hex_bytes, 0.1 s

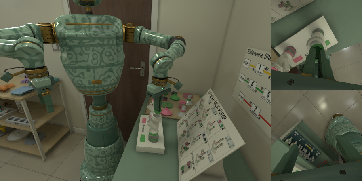R -352 275 477, 1 100 -1, -72 1 70, 80. L 104 334 562, 0 100 2, -79 1 -62, 8. Base. Camera 1366, 0 40 91, 100 0 0

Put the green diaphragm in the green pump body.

80080080080080080045A805800803800800800EF6800800800
